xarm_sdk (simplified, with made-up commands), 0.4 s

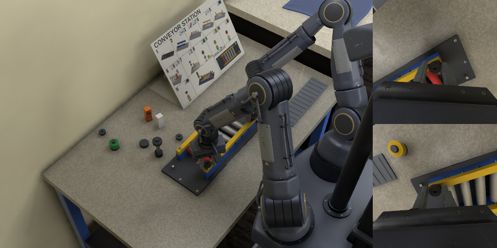R 403 -156 88, 0 0 -100, 23 97 0, 31. L 398 115 87, -1 0 -100, 57 82 0, 32. Base. Camera -188 850 1447, 43 -47 -77, -76 -65 -3
right.set_servo_cartesian([403.4, -155.6, 88.0, -179.9, -0.3, 166.7])
right.set_gripper_position(241)
left.set_servo_cartesian([398.0, 115.2, 86.9, -179.8, -0.4, 145.1])
left.set_gripper_position(246)
base.move(0.0, 0.0, 0.0)

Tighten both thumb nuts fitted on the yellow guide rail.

right.set_servo_cartesian([403.4, -156.2, 88.4, -180.1, -0.2, 198.4])
left.set_servo_cartesian([399.0, 114.6, 87.7, -180.1, -0.4, 176.4])
